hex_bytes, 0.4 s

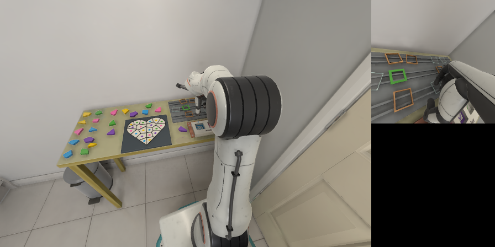R 107 557 693, 0 100 0, 58 0 82, 28, tips 23 32 155, 24 102 157, 9 62 106, -14 57 94, -30 55 85. Base. Camera 603, 0 69 72, 100 0 0

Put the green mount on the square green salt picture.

BC37F28087F67F6D16CA6800800800800800800800800800800800800800800800800800800
